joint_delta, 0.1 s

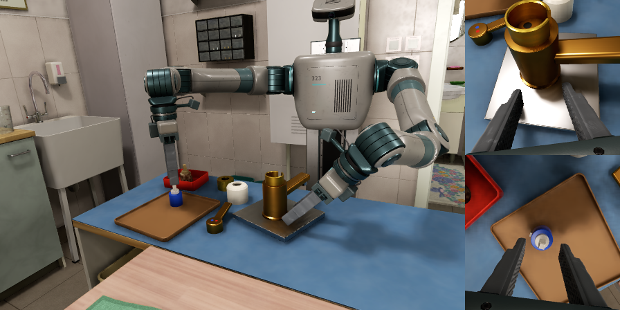R joints 97 46 -94 74 -85 92 -98, 701 -397 91, 0 0 -100, 81 59 0, 49. L joints 66 5 -40 52 -98 93 -69, 730 -54 32, -17 -66 -73, -97 25 0, 57. Torso joints 601. Base. Camera 1423 53 400, -90 -33 -30, -33 94 -6

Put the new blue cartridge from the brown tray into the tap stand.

R498498500496500498505500 L493497493495490492493501 T499 B500500500
